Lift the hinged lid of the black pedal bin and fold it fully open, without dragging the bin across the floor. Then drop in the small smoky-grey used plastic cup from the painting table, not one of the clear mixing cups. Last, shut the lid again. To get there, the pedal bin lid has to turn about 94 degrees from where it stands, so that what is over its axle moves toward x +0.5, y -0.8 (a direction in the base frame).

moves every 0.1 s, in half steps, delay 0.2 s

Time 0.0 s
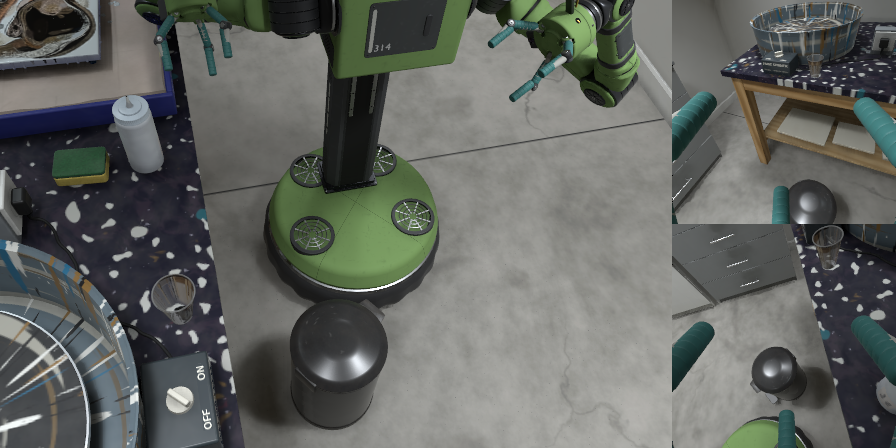C557 R456683443522554419410478461102e421710521 L581667432425518436435464567102e654718484

hold
R511498496504496499500
R529492490508488500500
R555484480516480501500
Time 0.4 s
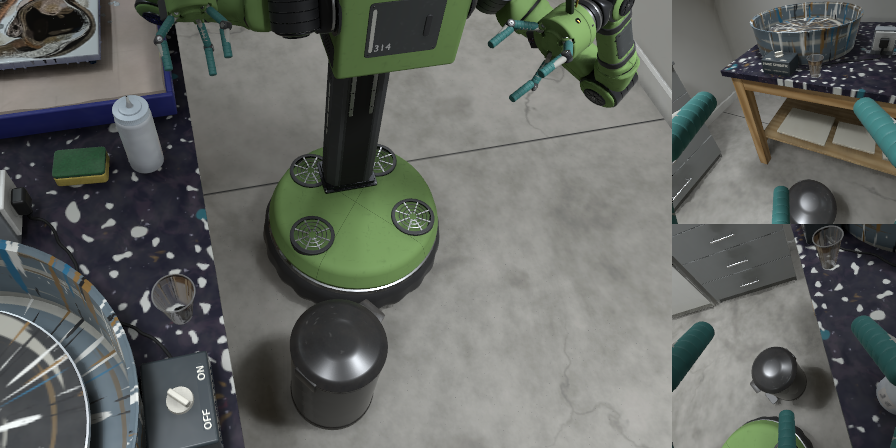C557 R456683443522554419410478461102e421710521 L581667432425518436435464567102e654718484

R584476470523472503500
R609472465526470505500
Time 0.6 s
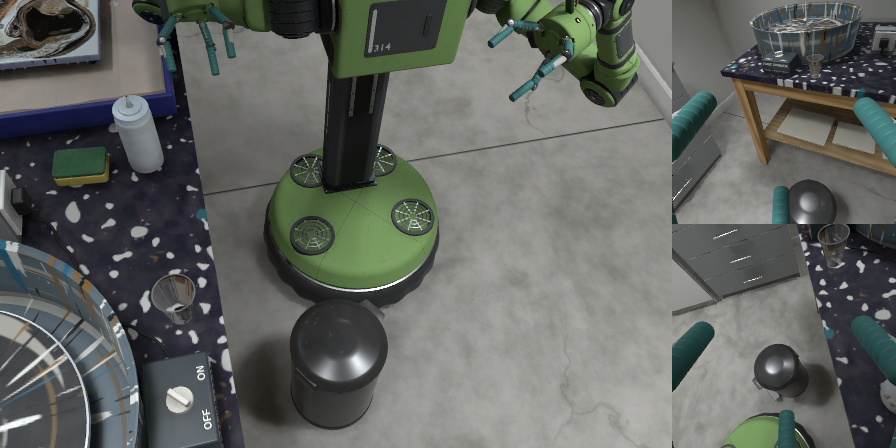C557 R459682442525556421412480458102e420708520 L581667432425518436435464567102e654718484

R627472463524472507500
R636476466520478510500
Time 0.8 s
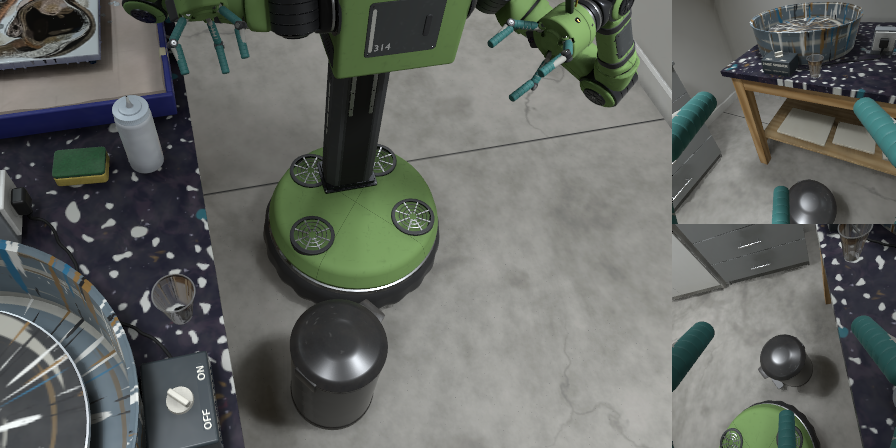C557 R465680440530561427416482450102e418702513 L581667432425518436435464567102e654718484

R639480469515484511500
R639488471509492512500e578430259
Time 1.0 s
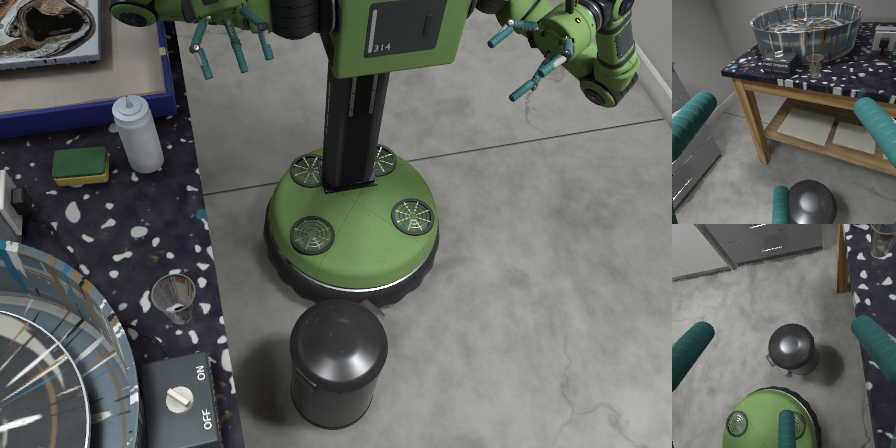C557 R476677437534567434420483442102e416694500 L581667432425518436435464567102e654718484

R642496474505500513500e605422288
R643506478499506516500e613406337
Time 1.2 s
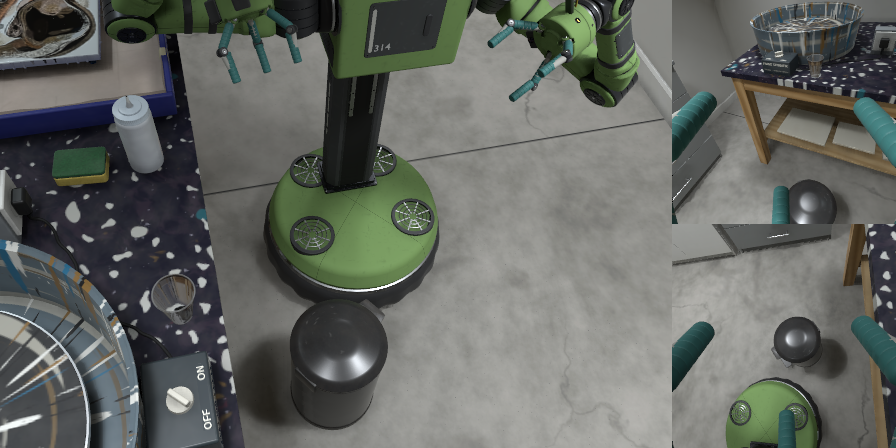C557 R486676434534571438423483438102e418688481 L581667432425518436435464567102e654718484

R641520483493514518500e618392381
R636536486490518519500e619386416
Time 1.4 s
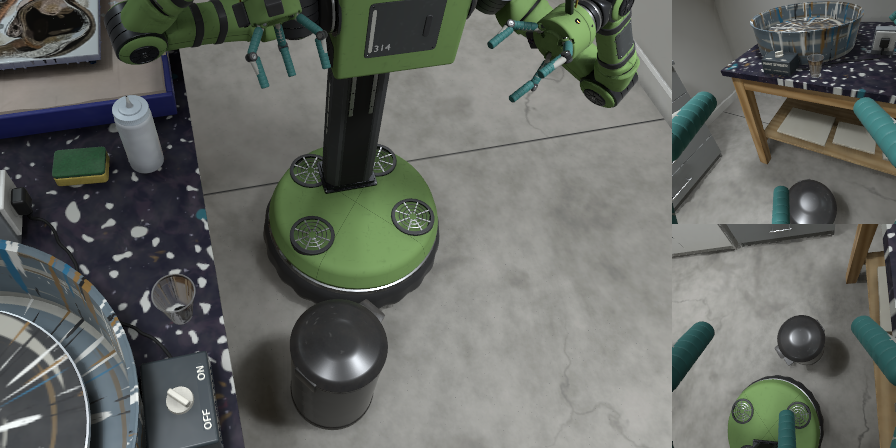C557 R498676432532573439424482438102e425682462 L581668432425518436435464567102e654718484

R628556488486524519500e626382439
R616576488483528518500e636382457
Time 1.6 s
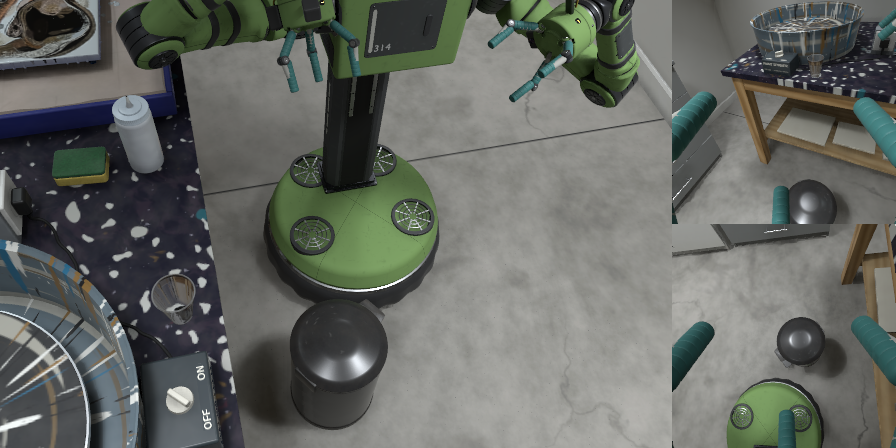C557 R506677431527574438423478440102e435674451 L581667432425518436435464567102e654718484

R604594490481532516500e652384474
R590606491481536516500e669388489
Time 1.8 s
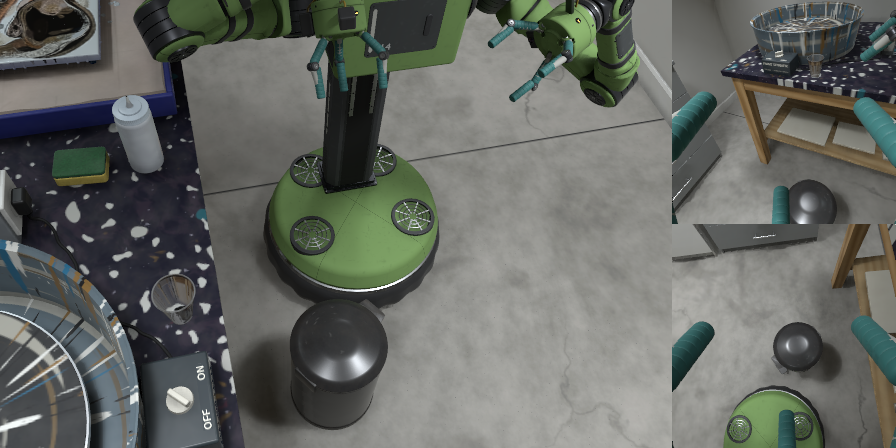C557 R519682430517572433420470448102e445665445 L581667432425518436435464567102e654718485

R576616494479538515500e693398503
R562624493479540515500e712414517
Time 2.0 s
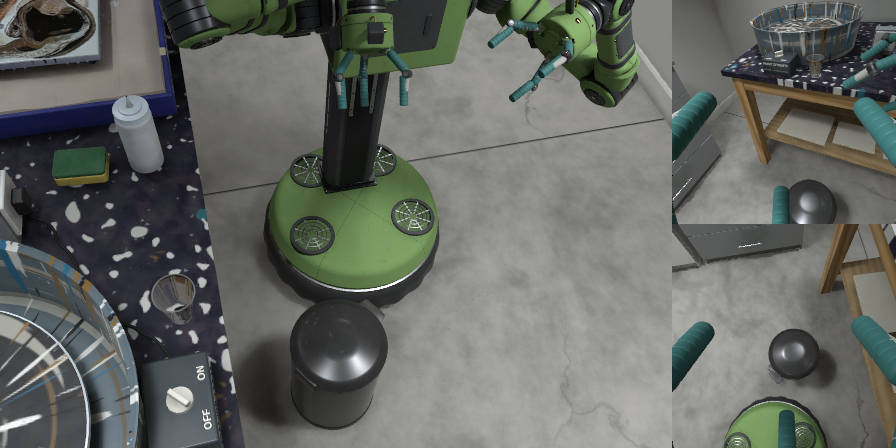C557 R528689429507569428417464457102e457655442 L581668432425518436435464567102e654718485

R550630494478542513500e723450519
R540634494480544510500e725488522
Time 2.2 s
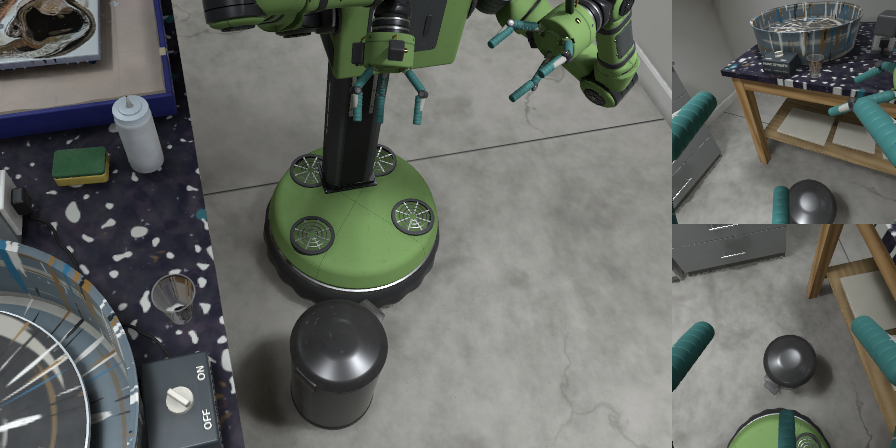C557 R534699429496565424415458468102e472646442 L581667432425518436435464567102e654718484

R532638495479544508500e719528520
R528640496481544506500e698568510
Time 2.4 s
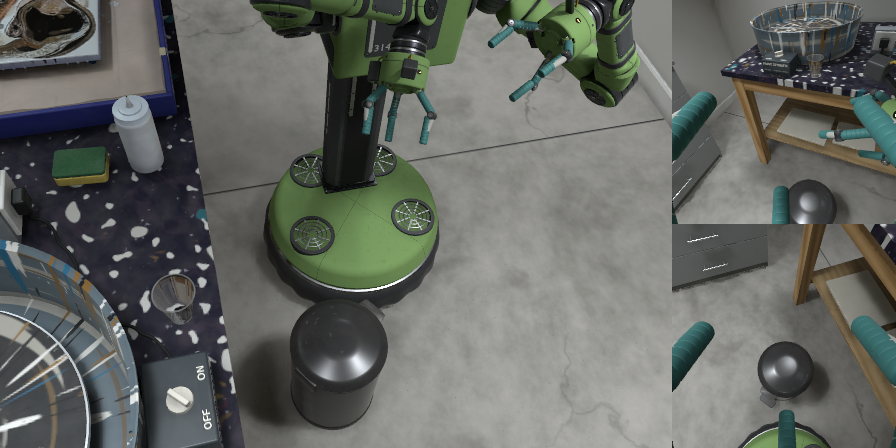C557 R539709428484560421414453482102e490640444 L581667432425518436435464567102e654718484

R524642497483542506500e668606492
R522644497484540503500e635630482
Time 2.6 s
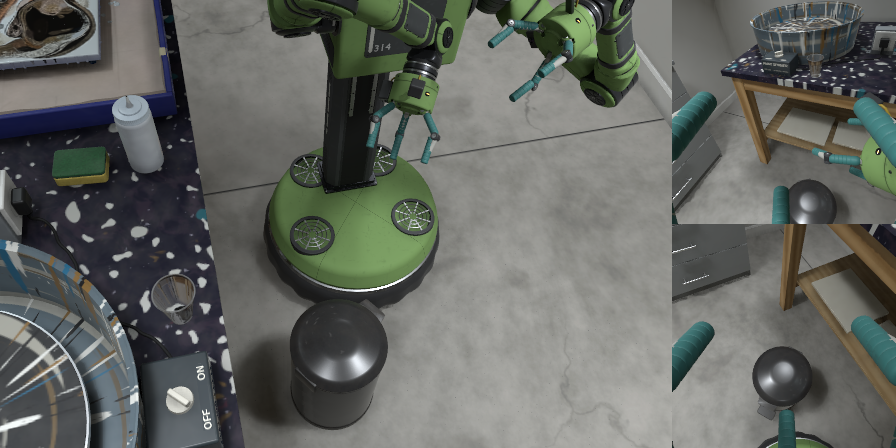C557 R541720427473554421414450495102e508641445 L581667432425518436435464567102e654718484

R520644498488538500500e603648472
R518646498491536496500e571658469
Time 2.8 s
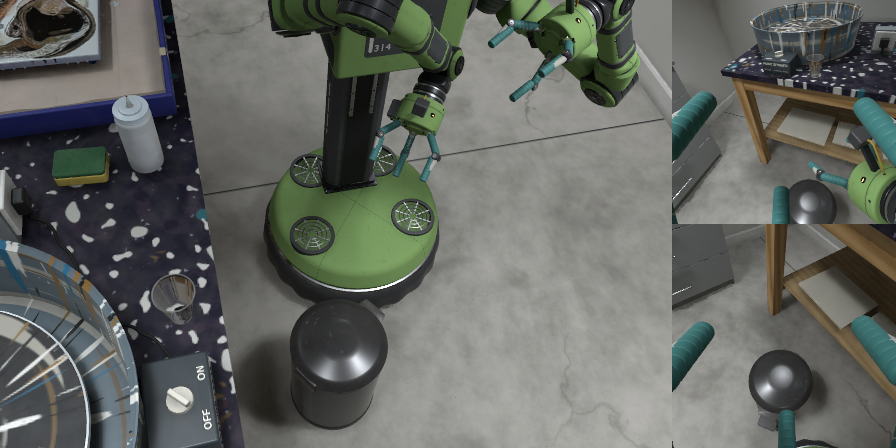C557 R543728427465551422414449506102e523648446 L581667432425518436435464567102e654718484

R518646498494532493500e542664465
R516646499498528490500e515664464
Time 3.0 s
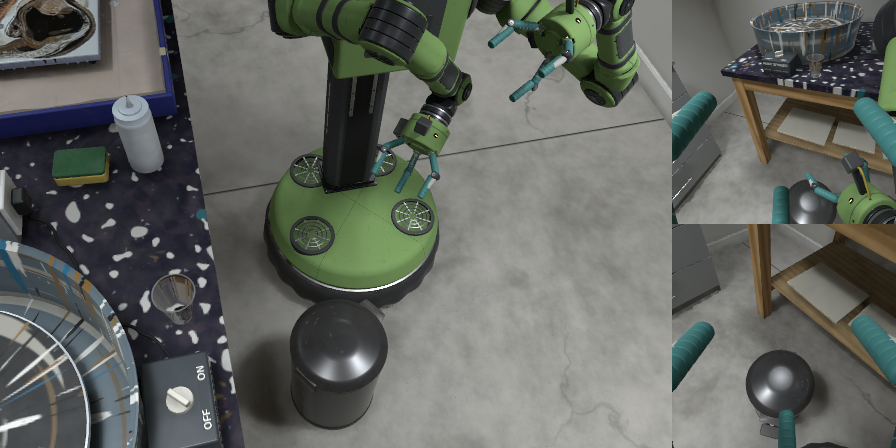C557 R545743427453547425416449520102e532660444 L581667432425518436435464567102e654718484

R518646496503522487500e498658470
R515642495507516484500e481646475
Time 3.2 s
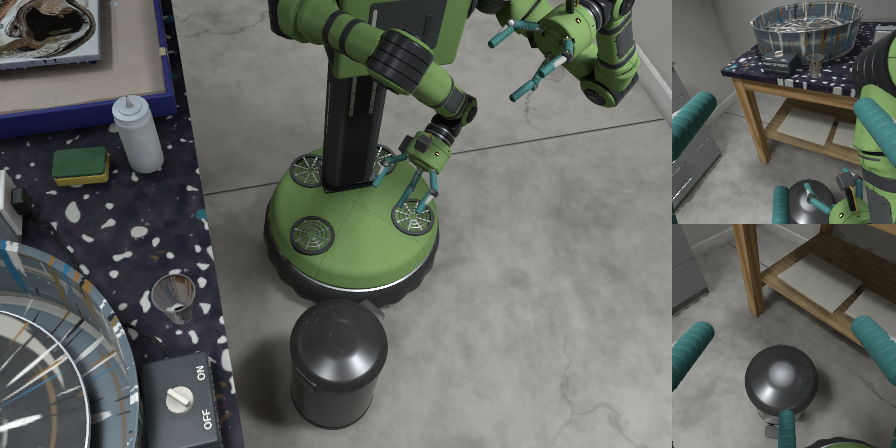C557 R546754427447546429418451529102e537673441 L581667432425518436435464567102e654718484

R515634493510510481500e472626481
R511614492513506483500e469602486
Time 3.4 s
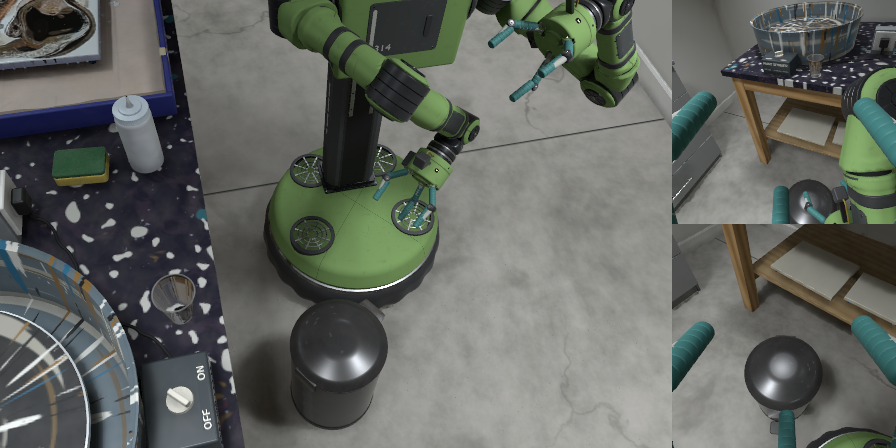C557 R547763426445548432418453533102e538686438 L581667432425518436435464567102e654718484

R507590492513502485500e465576487
R503560493510500488500
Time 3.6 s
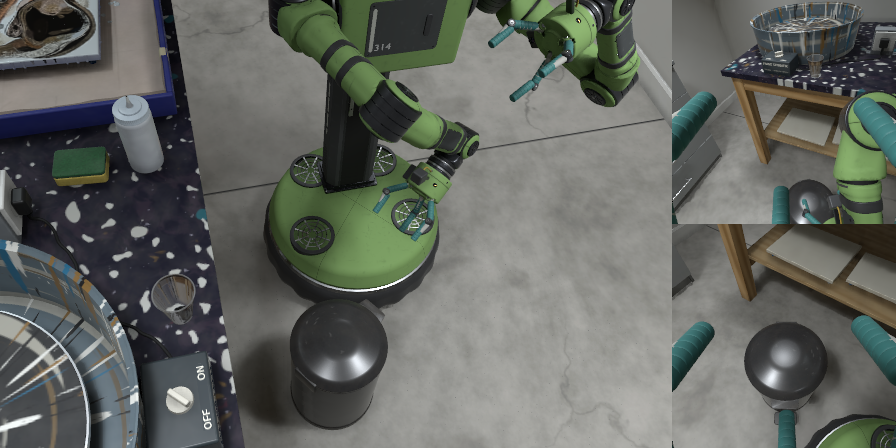C557 R549774426444552435418456535102e536697437 L581667432425518436435464567102e654718485

hold
hold
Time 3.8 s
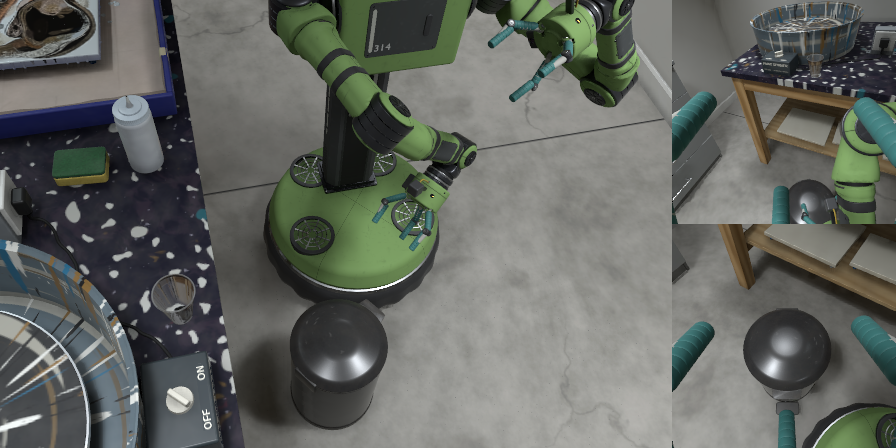C557 R550784425446557438416458534102e534705436 L581668432425518436435464567102e654718485

R500504500
hold
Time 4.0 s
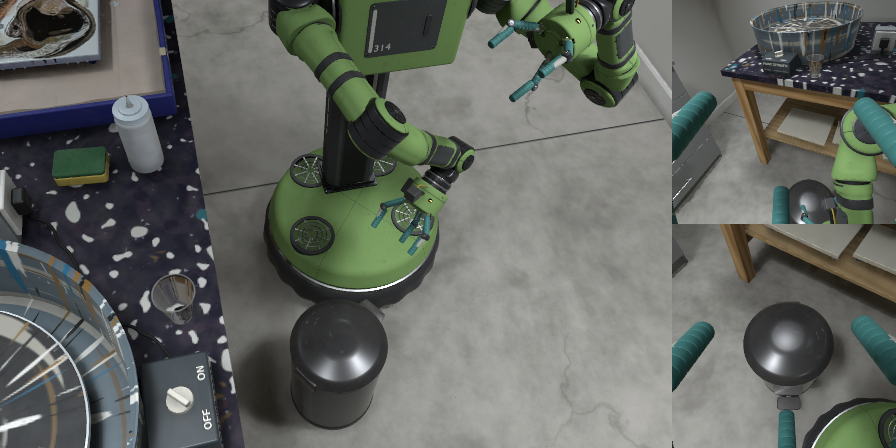C557 R549786425447559439415460534102e532707436 L581667432425518436435464567102e654718485

hold
R500502500 L500502500
R500508500e500506500 L500508500e500508500
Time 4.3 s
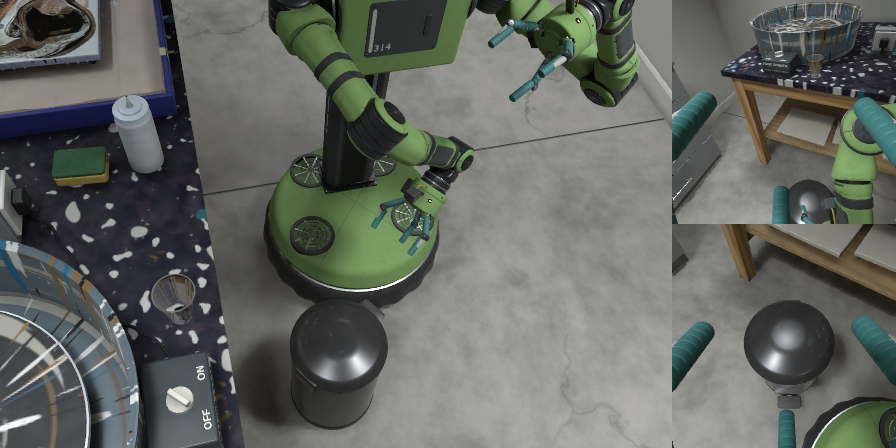C557 R549787425448560439415460533102e532707435 L581667432425518436435464567102e654718485

R500518500e500518500 L500518500e500518500
R500530500e500530500 L500530500e500532498
R500542500e500542500 L500542500e500542498
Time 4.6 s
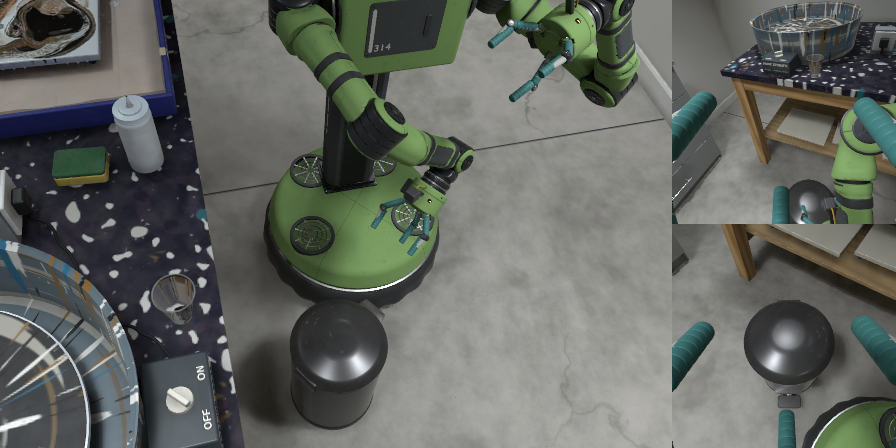C557 R549787425448560439415460533102e532708435 L581668432425518436435464567102e654718485

R500554500e500552500 L500554500e500554500
R500564500e500560502 L500564500e501562504
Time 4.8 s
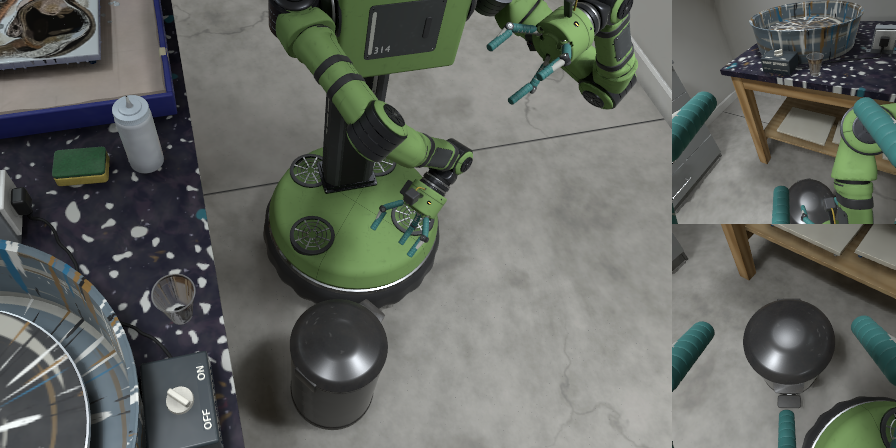C557 R549789425448560439415460533102e532710435 L581670432425518436435464567102e654720485

R500568500e500564502 L500568500e501566506
R500566500e500564502 L500566500e501566504
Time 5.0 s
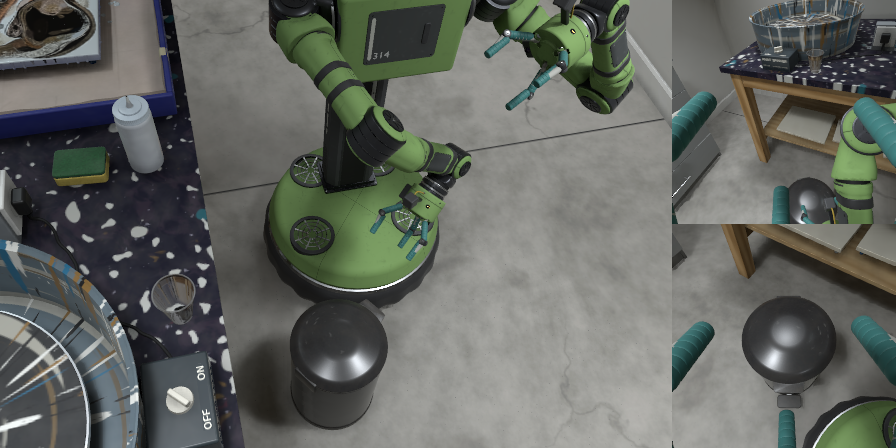C557 R549793425448560439415460533102e532714435 L581674432425518436435464567102e654724485

R502564500e500562500 L500564500e500564502
R502562500e500560500 L500562500e500562500
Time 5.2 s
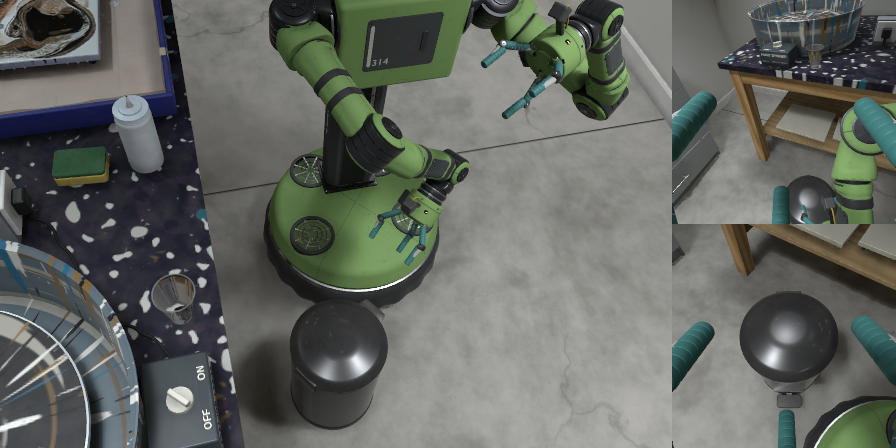C557 R549799425448560439415460533102e532719436 L581679432425518436435464567102e654730485

R500560500e500560500 L500560500e500560500
R500560500e498558500 L500560500e500560500
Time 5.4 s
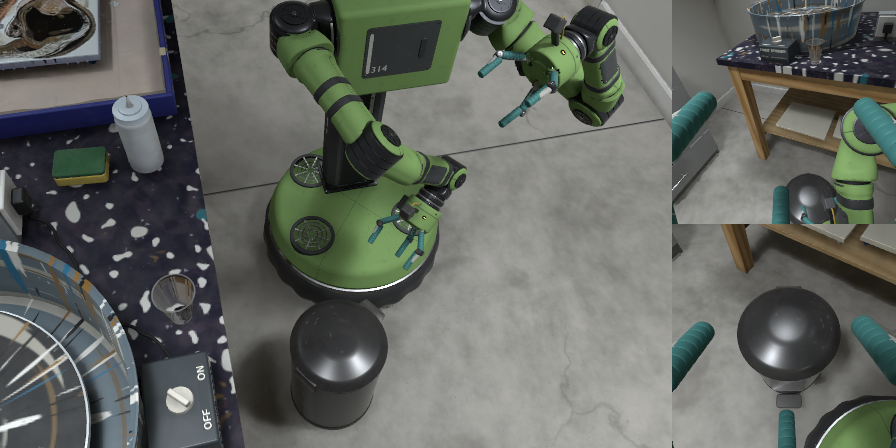C557 R549804425448560439415460533102e532724436 L581685432425518436435464567102e654735485

R500556500e498556498 L500556500e500556500
R500558500e498556498 L500558500e500556500
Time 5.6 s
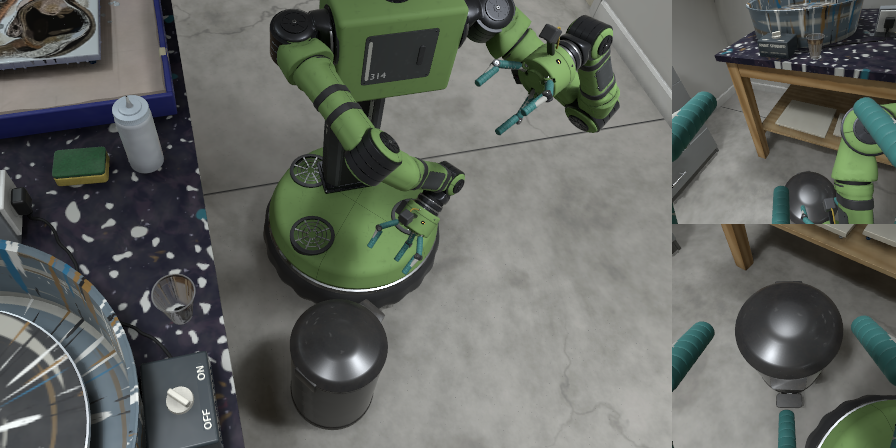C557 R550809425448560439415460533102e532729436 L581690432425518436435464567102e654740485

R500558500e498558498 L500558500e500558500
R500556500e500556498 L500558500e500556500
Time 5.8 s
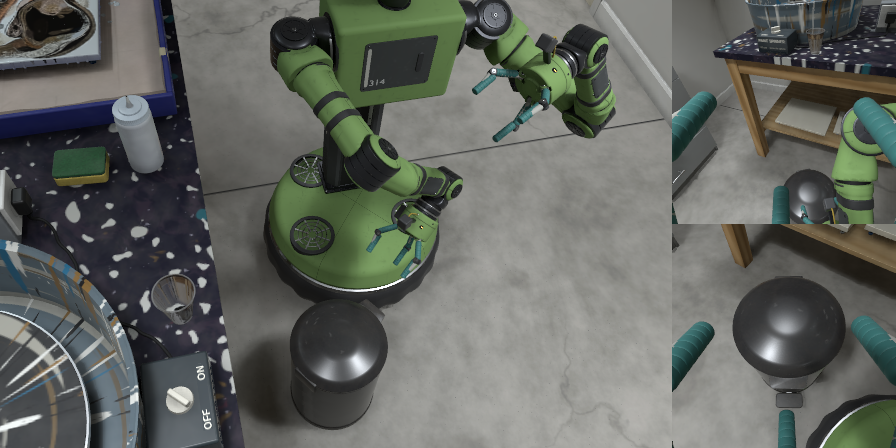C557 R549813425448560439415460533102e532734436 L581694432425518436435464567102e654744485

R500558500e500556498 L500558500e500558500
R500558500e500556500 L500558500e500558500
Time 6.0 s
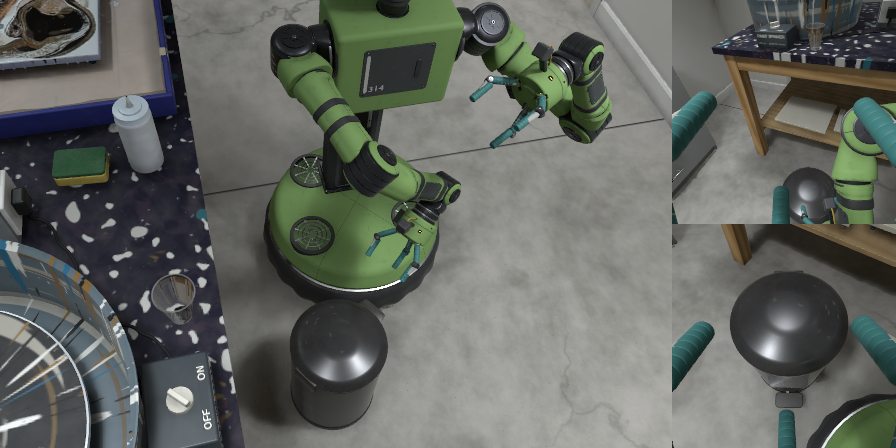C557 R549818425448560439415460533102e532738436 L581699432425518436435464567102e654749485

R500558500e500558500 L500558500e500558500
R500558500e500558500 L500558500e500558500
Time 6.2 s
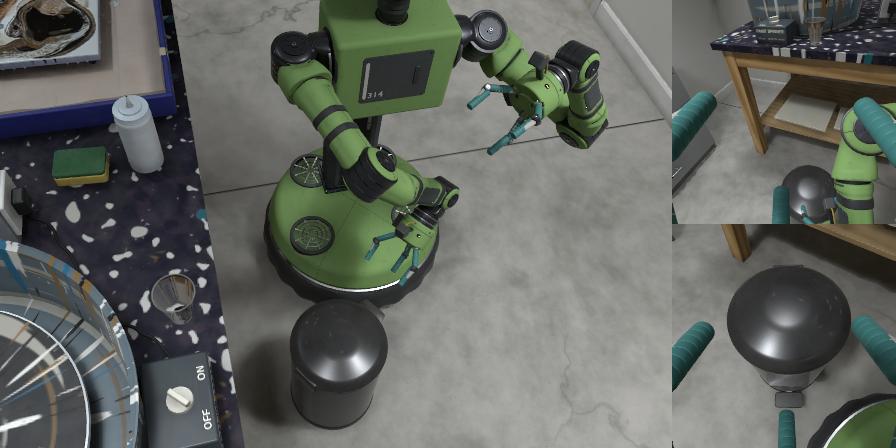C557 R549823425448560439415460533102e532743436 L581704432425518436435464567102e654754485

R500558500e498558498 L500558500e500558500
R500558500e500558500 L500558500e500558500
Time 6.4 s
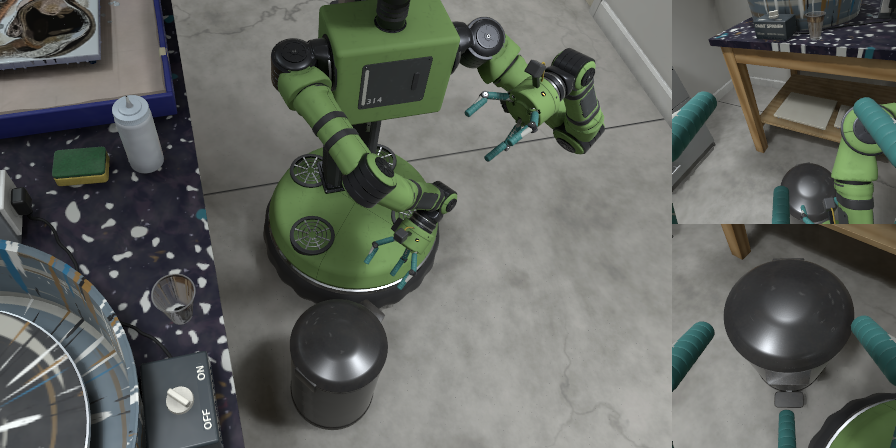C557 R549827425448560439415460533102e532748436 L581708432425518436435464567102e654758485

R500556500e500556498 L500556500e500556498
R500558500e500558500 L500558500e500558500
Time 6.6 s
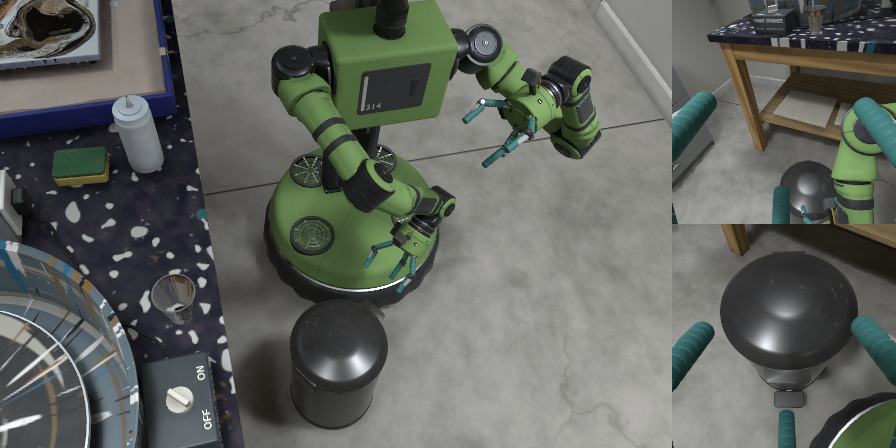C557 R549832425448560439415460533102e532752436 L581713432425518436435464567102e654763486

R500556500e500556500 L500556500e500556498
R500558500e500556500 L500558500e500558500
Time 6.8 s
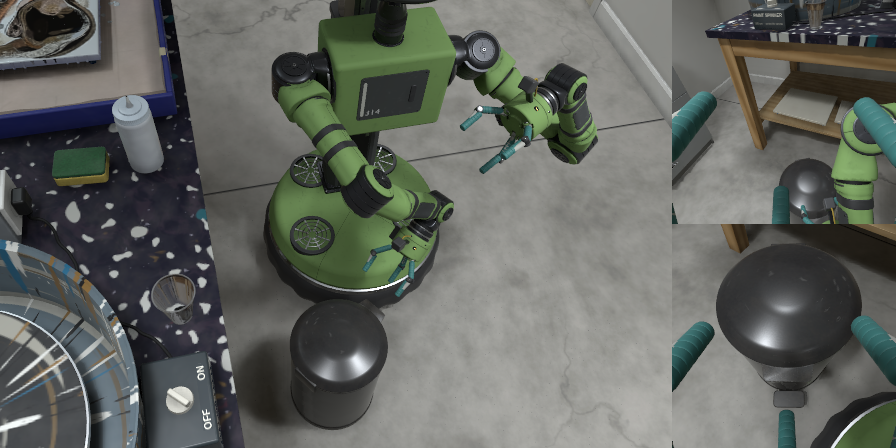C557 R549837425448560439415460533102e532757436 L581718432425518436435464567102e654768486

R500554500e500554498 L500554500e500556498
R500548500e497550496 L500548500e499550494
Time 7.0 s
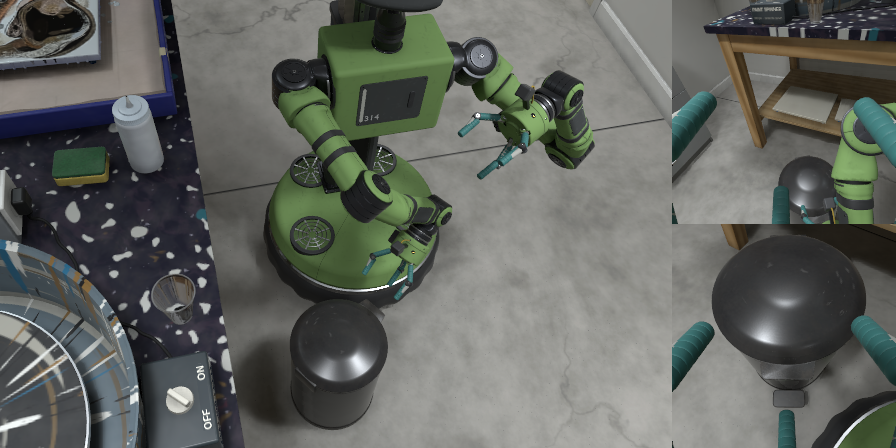C557 R549841425448560439415460533102e532762436 L581722432425518436435464567102e654772485

R500538500e497542496 L500538500e500540492
R500526500e500530498 L500526500
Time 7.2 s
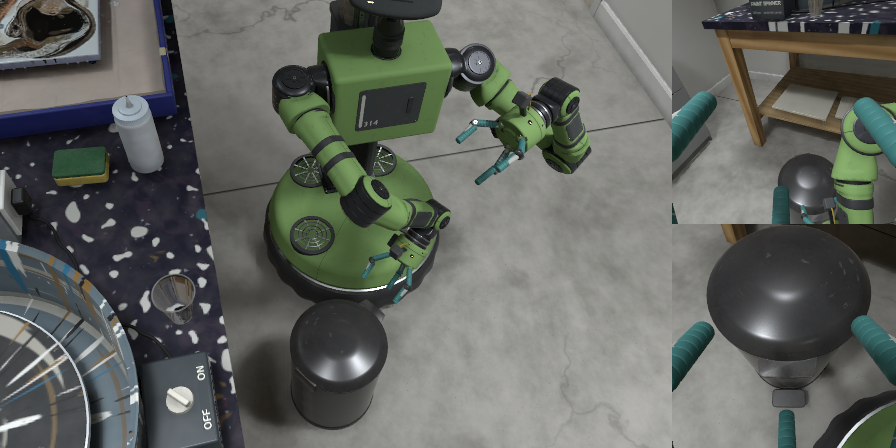C557 R549845425448560439415460533102e532766436 L581726432425518436435464567102e654777485

hold
L500506500
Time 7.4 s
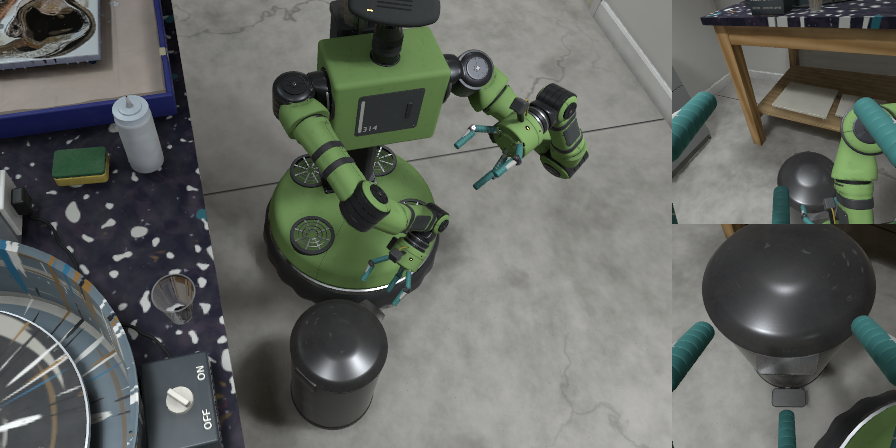C557 R549849425448560439415460533102e532770435 L581730432425518436435464567102e654781485

hold
hold
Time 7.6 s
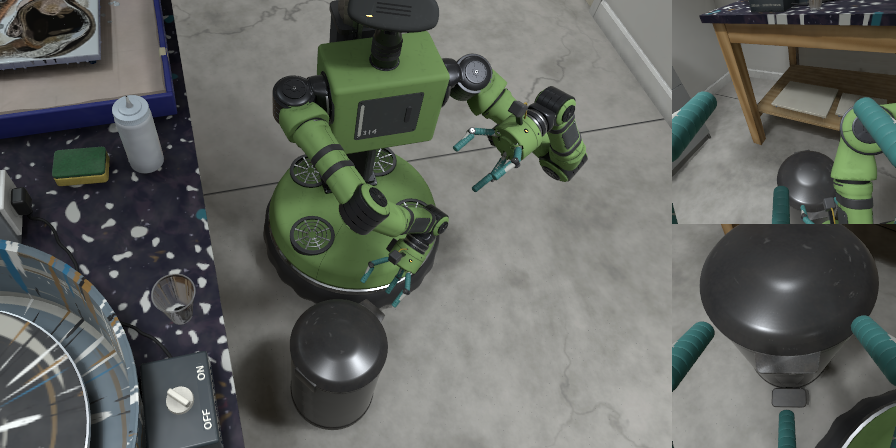C557 R549851425448560439415460533102e532771435 L581732432425518436435464567102e654782484

R494518493
R487530486
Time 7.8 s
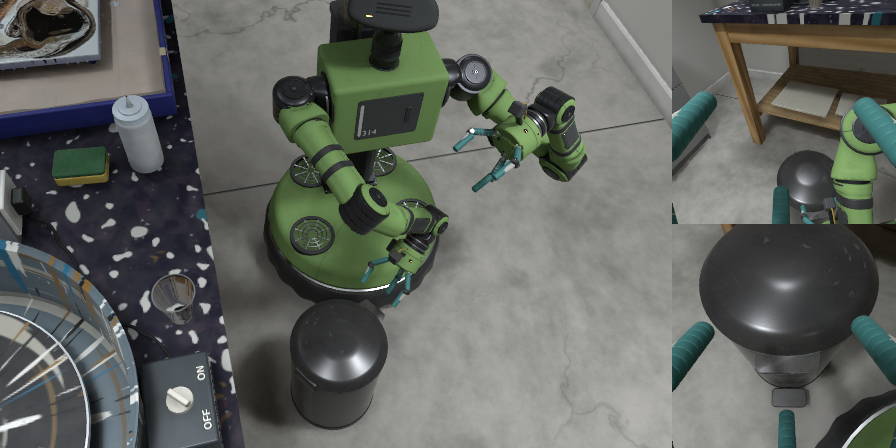C557 R549851425448560439415460533102e532772435 L581732432425518436435464567102e654782484

R477542478e481532496
R473546471502502500500e468540492
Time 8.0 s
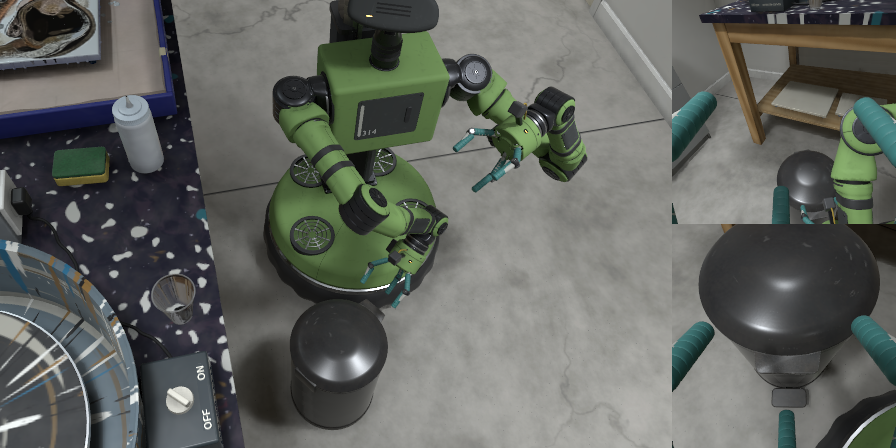C557 R549852424448560439415460533102e532772435 L581732432425518436435464567102e654782484

R469548468e461540490
R468544466
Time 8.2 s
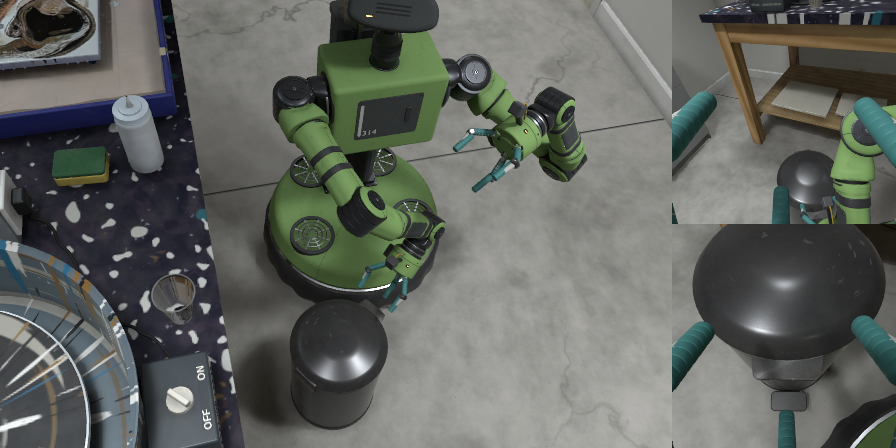C557 R547855423448560439415460534102e531774435 L581732432425518436435464567102e654782484

R471538467
R476526474
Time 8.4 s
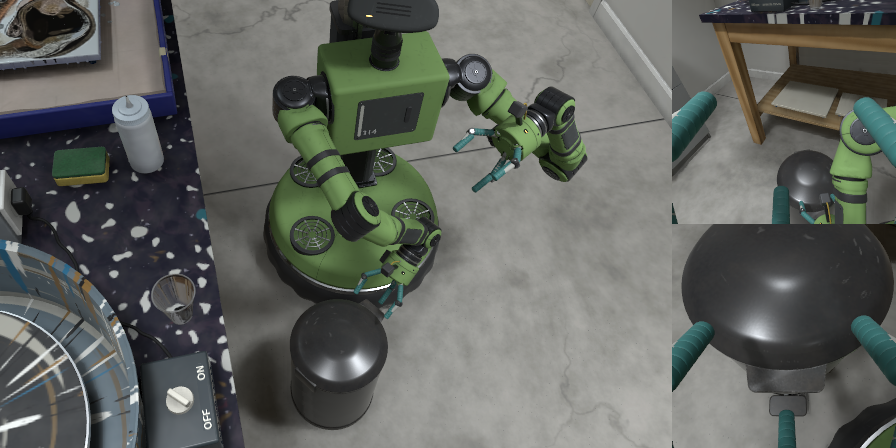C557 R546858421447560440415460534102e528777434 L581732432425518436435464567102e654782485

R484506483
R492482491
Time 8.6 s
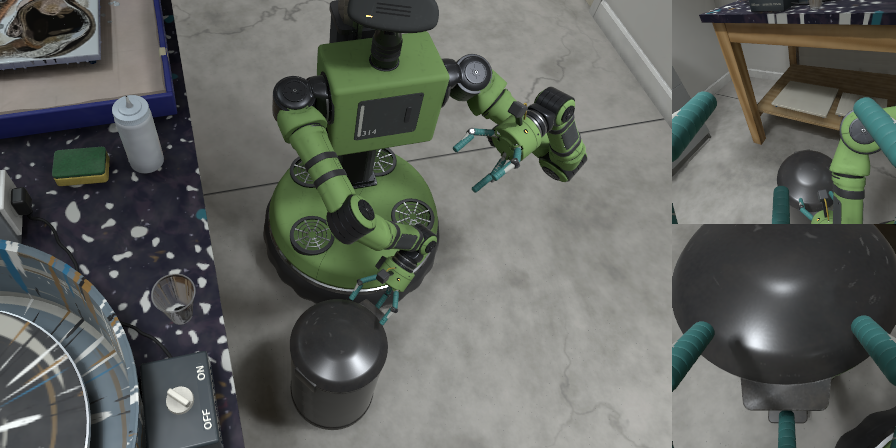C557 R543862417447560440415459534102e525780434 L581732432425518436435464567102e654782484

R497456496
R497434496500502500492
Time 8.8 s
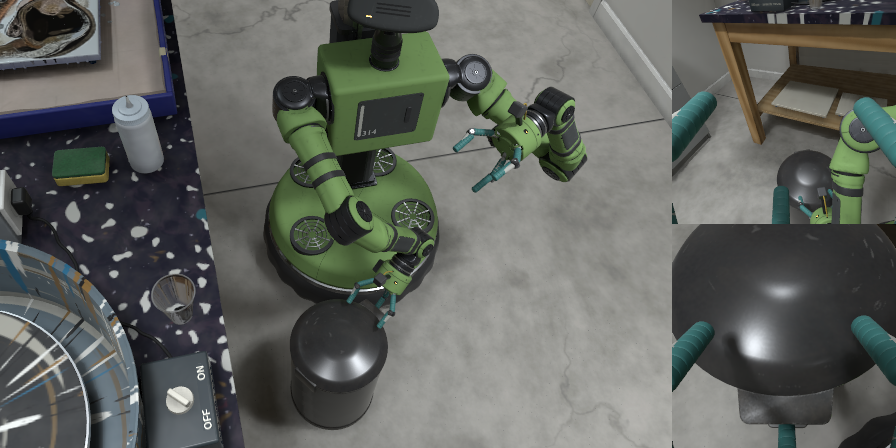C557 R541863416447560440415459534102e524780433 L581732432425518436435464567102e654782484

R495406495500506498500
R488384490502508498482
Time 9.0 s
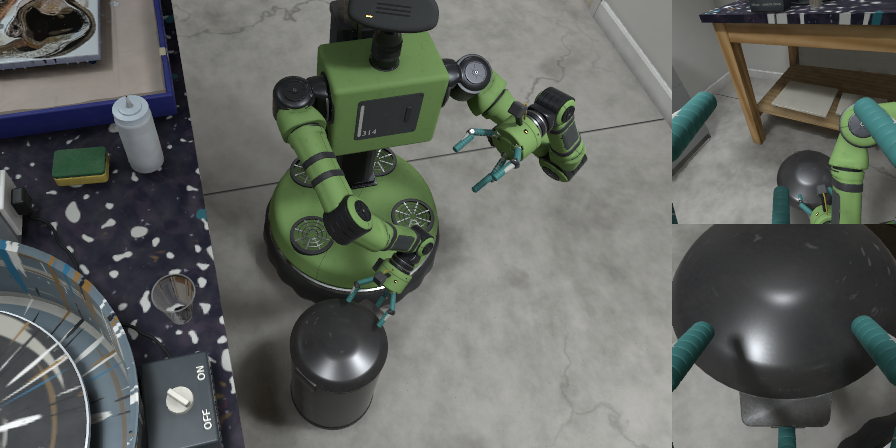C557 R541859416448560440415460534102e523778432 L581732432425518436435464567102e654782484

R480370482505510497500
R472366473509510496482
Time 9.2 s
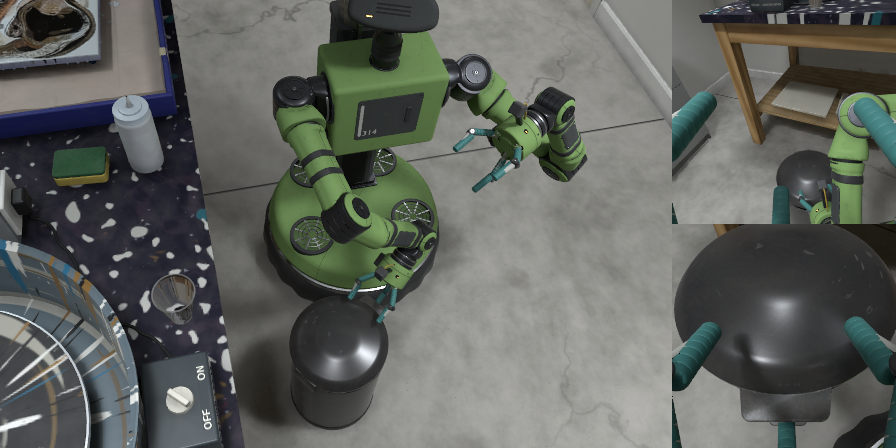C557 R541852416447561441415460535092e522774430 L581732432425518436435464567102e654782484

R464370463513508495500
R453376451514508497485
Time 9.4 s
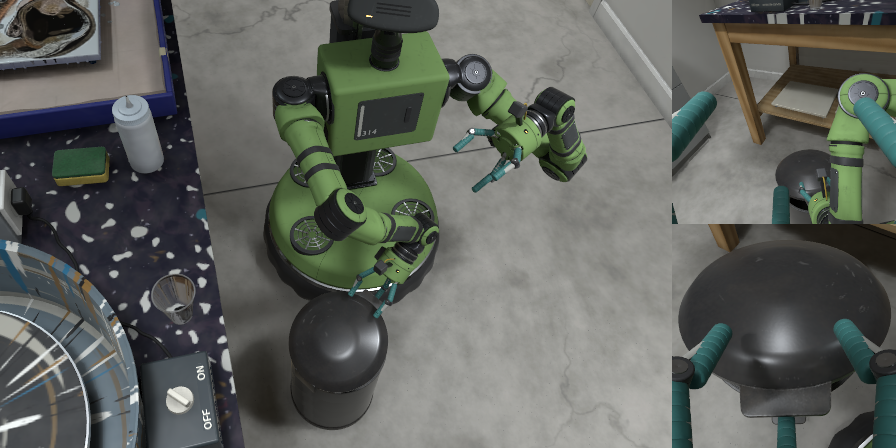C557 R539841414447563443415461536079e519766428 L581732432425518436435464567102e654782484

R444388438516508497500e408408489
R434398428516506499500e403416496
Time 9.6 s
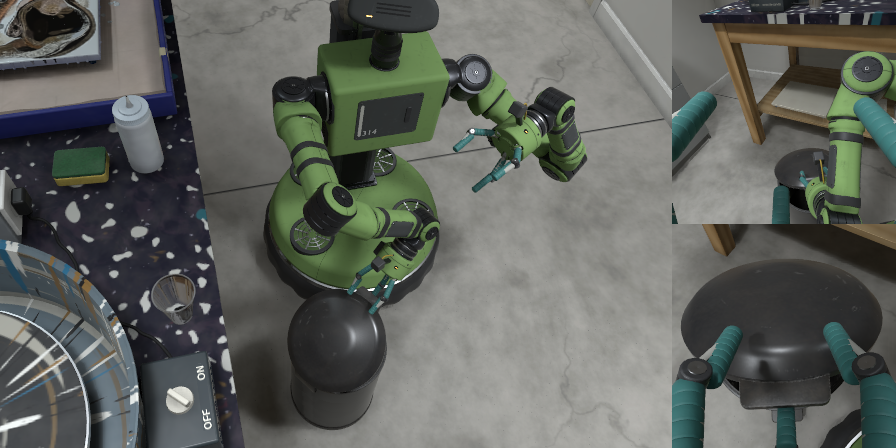C557 R537831411446566447416460536065e513758425 L581732432425518436435464567102e654782484

R426412419518504498500
R421422414518502498500
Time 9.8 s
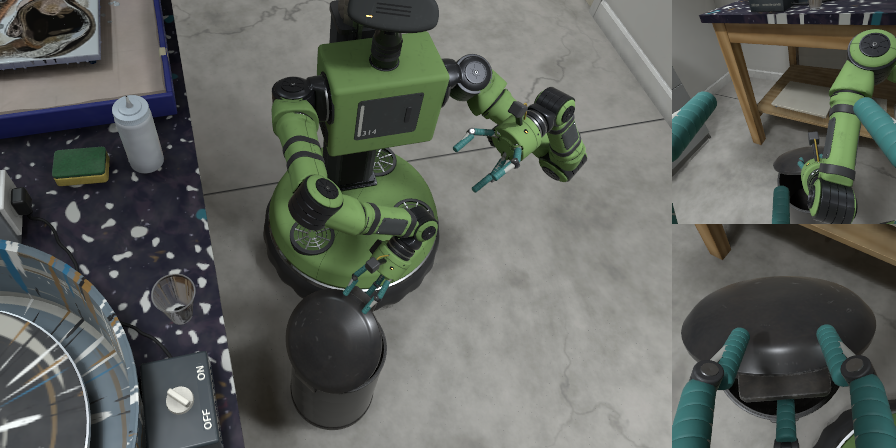C557 R532822406446568451416459536057e505750424 L581732432425518436435464567102e654782484

R415436407518502498500
R412448404518500498500
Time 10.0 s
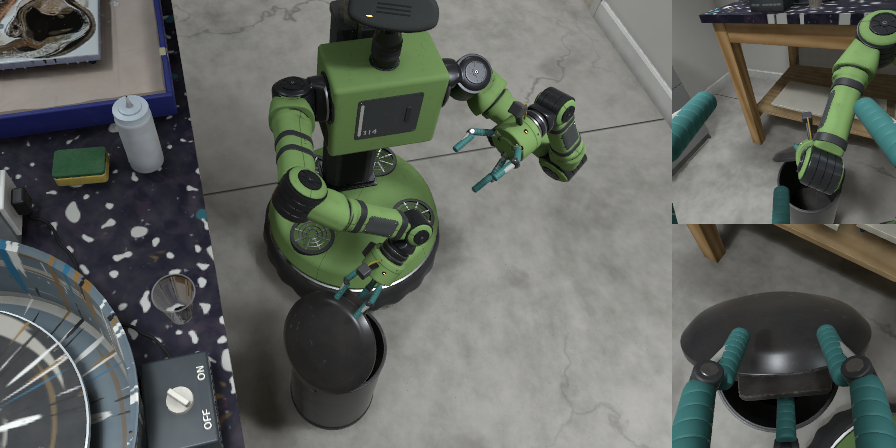C557 R527815400446571455416458535057e497744424 L581732432425518436435464567102e654782485

R410460400516498499500
R410472400516494499500
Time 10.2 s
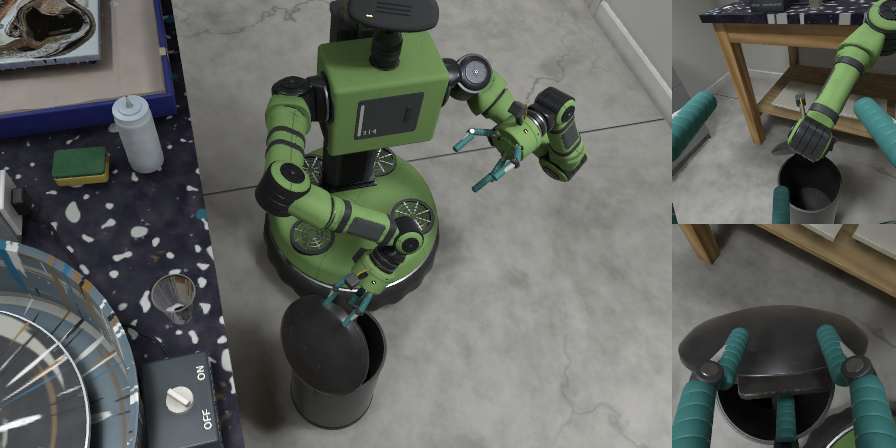C557 R522811394446573458416457533057e489740424 L581732432425518436435464567102e654782485

R415484407514494497500
R424494418512492498500
